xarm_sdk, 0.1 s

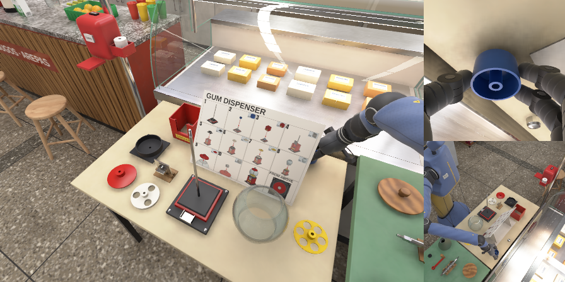R 940 -493 42, 30 24 -92, -63 78 0, 50, tips 0 -36 176, 15 37 178, -15 35 178. Base. Camera 328 -245 709, 65 18 -74, 24 -97 -2
arm.set_servo_cartesian([940.3, -493.0, 42.0, -179.9, 22.9, -140.8])
arm.set_gripper_position(278)
arm.move_thumb(0.0, -36.2, 176.2)
arm.move_index(15.2, 37.0, 177.9)
arm.move_middle(-15.2, 35.2, 177.9)
base.move(0.0, 0.0, 0.0)

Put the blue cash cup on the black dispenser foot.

arm.set_servo_cartesian([939.9, -500.0, 73.9, -180.0, 22.9, -143.3])
arm.set_gripper_position(194)
arm.move_thumb(0.0, -24.7, 173.7)
arm.move_index(15.2, 27.5, 176.1)
arm.move_middle(-15.2, 26.7, 176.1)
base.move(-0.1, 0.1, 0.0)
